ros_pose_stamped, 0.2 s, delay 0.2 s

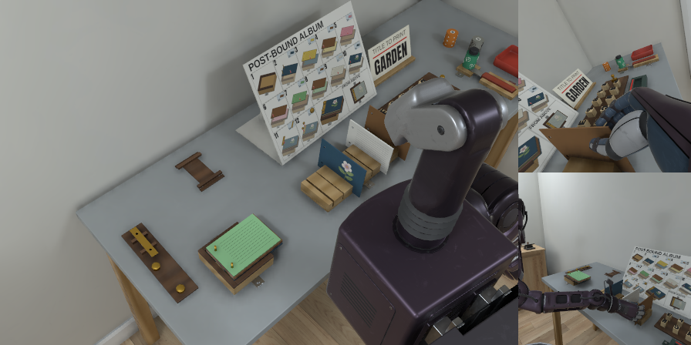R 462 -483 903, 90 17 -40, 18 -98 -2, 15, tips 13 26 105, 18 53 105, 3 53 105, -11 53 102, -23 55 92. Base. Camera -155 359 1895, 55 -34 -77, -53 -85 0
pose: {position: {x: 0.4619, y: -0.4833, z: 0.9030}, orientation: {x: -0.834, y: -0.069, z: -0.544, w: 0.059}}
gripper: {position: 0.0146}
thumb: {thumb_x: 0.0128, thumb_y: 0.0256, thumb_z: 0.1049}
index: {index_x: 0.0180, index_y: 0.0530, index_z: 0.1051}
middle: {middle_x: 0.0035, middle_y: 0.0527, middle_z: 0.1052}
ring: {ring_x: -0.0105, ring_y: 0.0533, ring_z: 0.1018}
little: {little_x: -0.0234, little_y: 0.0551, little_z: 0.0917}
base: {forward: 0.0000, left: 0.0000, turn_left: 0.000}

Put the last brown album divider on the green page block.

pose: {position: {x: 0.4619, y: -0.4830, z: 0.9033}, orientation: {x: -0.835, y: -0.069, z: -0.543, w: 0.059}}
gripper: {position: 0.0034}
thumb: {thumb_x: 0.0128, thumb_y: 0.0326, thumb_z: 0.1039}
index: {index_x: 0.0180, index_y: 0.0490, index_z: 0.1051}
middle: {middle_x: 0.0035, middle_y: 0.0477, middle_z: 0.1052}
ring: {ring_x: -0.0105, ring_y: 0.0493, ring_z: 0.1018}
little: {little_x: -0.0234, little_y: 0.0501, little_z: 0.0917}
